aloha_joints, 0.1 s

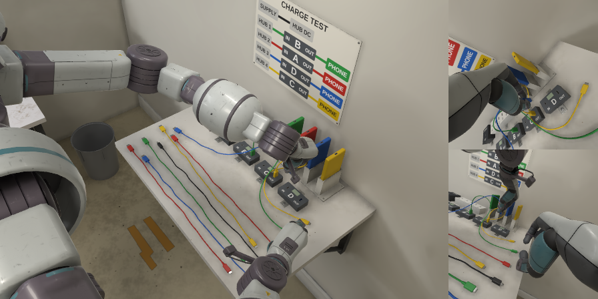R joints 5 80 -28 124 -5 -22 91, 540 -343 917, 33 28 -90, 93 9 37, 10, tips 24 37 133, 26 80 135, 9 55 92. L joints 82 5 -88 80 29 -91 64, 732 -159 933, 2 34 -94, -99 10 1, 0, tips 26 -45 154, 24 -72 155, 9 -54 83. Torso joints 543. Base. Camera 73 -696 1882, 41 55 -73, 80 -60 0
[1.433, 0.082, -1.540, 1.405, 0.510, -1.587, 1.120, 0.00, 0.026, -0.045, 0.154, 0.024, -0.072, 0.155, 0.009, -0.054, 0.083, 0.092, 1.402, -0.489, 2.164, -0.087, -0.386, 1.587, 0.08, 0.024, 0.037, 0.133, 0.026, 0.080, 0.135, 0.009, 0.055, 0.092, 0.543, 0.000, 0.000, 0.000]

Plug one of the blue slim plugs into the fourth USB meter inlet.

[1.420, 0.005, -1.625, 1.290, 0.467, -1.610, 1.079, 0.00, 0.028, -0.062, 0.148, 0.027, -0.056, 0.149, 0.009, -0.054, 0.084, 0.070, 1.293, -0.439, 2.093, -0.296, -0.364, 1.572, 0.09, 0.024, 0.037, 0.133, 0.026, 0.081, 0.135, 0.009, 0.055, 0.093, 0.543, 0.000, 0.000, 0.000]
